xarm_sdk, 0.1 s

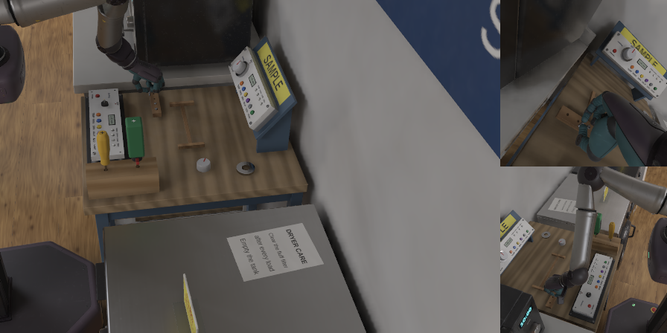R 506 211 38, 0 0 -100, 100 -9 0, 0, tips 17 35 106, 19 54 108, 7 44 69, -10 41 61, -21 40 56. Base. Camera 297 -1507 1209, 24 72 -65, 96 -27 5
arm.set_servo_cartesian([506.0, 210.9, 38.1, 180.0, 0.0, 84.7])
arm.set_gripper_position(0)
arm.move_thumb(17.2, 35.2, 106.2)
arm.move_index(18.7, 54.1, 108.2)
arm.move_middle(6.6, 43.9, 69.3)
arm.move_ring(-9.6, 41.4, 61.4)
arm.move_little(-21.3, 40.3, 55.9)
base.move(0.0, 0.0, 0.0)

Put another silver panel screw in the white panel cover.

arm.set_servo_cartesian([455.2, 219.9, 56.6, 180.0, 0.1, 79.2])
arm.move_thumb(17.5, 37.9, 105.4)
arm.move_index(18.8, 52.4, 107.4)
arm.move_middle(6.5, 43.8, 69.2)
arm.move_ring(-9.6, 41.5, 61.1)
arm.move_little(-21.1, 40.4, 56.0)
base.move(0.2, 0.2, 0.0)
